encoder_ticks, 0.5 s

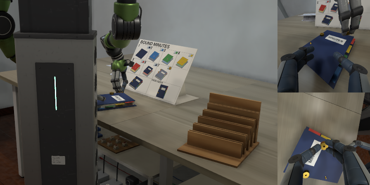R joints -14 -5 84 -27 -73 -133, 377 -189 81, -38 -6 -92, -80 53 29, 10, tips 0 -16 144, 12 12 146, -12 12 146. L joints -55 -12 59 145 -22 -56, 340 -82 57, 84 -40 -38, -48 -86 -16, 51, tips 0 35 145, 12 -33 147, -12 -33 147. Torso joints 795. Base. Camera -1341 -254 565, 96 -1 -28, -1 -100 2
1885,1992,3003,1744,1215,535,10,0,-16,144,12,12,146,-12,12,146,1419,1914,2721,3702,1794,1415,51,0,35,145,12,-33,147,-12,-33,147,795,0,0,2048

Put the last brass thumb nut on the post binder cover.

1774,1979,3029,1915,1542,230,0,0,-4,140,12,2,142,-12,3,143,1419,1914,2721,3702,1794,1416,51,0,34,146,12,-33,147,-12,-33,147,795,0,0,2048
